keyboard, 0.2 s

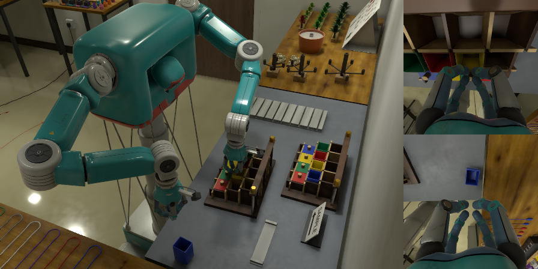R -135 846 702, -2 100 -1, -94 -2 -33, 14, tips 0 -14 122, 13 0 122, 0 13 121, -14 0 121. L 69 949 981, -3 100 6, 39 6 -92, 10, tips 0 11 121, 12 0 122, 0 -12 123, -12 0 122. Base. Camera 1045, -3 62 78, 100 5 0

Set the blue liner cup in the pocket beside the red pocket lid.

R> d5 f34 s6 e4 x6 thumb 0 -5 3 index 6 0 5 middle 0 6 5 ring -6 0 5 L> d3 r19 w9 z2 thumb 0 1 2 index 1 0 0 middle 0 -1 0 ring -2 0 0
